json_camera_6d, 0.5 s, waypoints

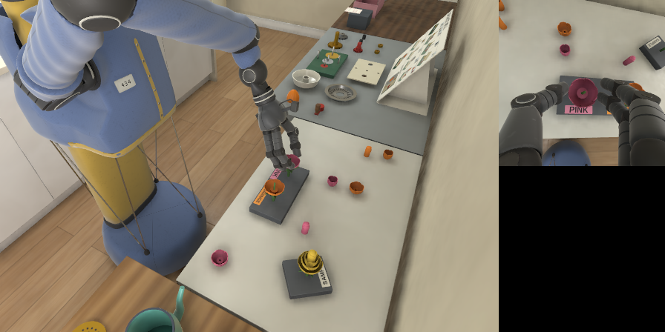R 123 -28 952, 43 84 34, -48 53 -70, 53, tips 0 -35 180, 15 41 178, -15 39 182. Base. Camera 749, 0 -71 -70
{"arm": {"position": [0.123, -0.028, 0.952], "rotation": [0.765, -0.137, -0.629, -0.480, 0.531, -0.699], "gripper": 0.053, "thumb": [0.000, -0.035, 0.180], "index": [0.015, 0.041, 0.178], "middle": [-0.015, 0.039, 0.182]}, "base": [0.000, 0.000, 0.000]}

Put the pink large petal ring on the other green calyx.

{"arm": {"position": [0.122, -0.025, 0.954], "rotation": [0.766, -0.137, -0.628, -0.478, 0.532, -0.699], "gripper": 0.055, "thumb": [0.000, -0.037, 0.180], "index": [0.015, 0.043, 0.178], "middle": [-0.015, 0.041, 0.182]}, "base": [0.000, 0.000, 0.000]}
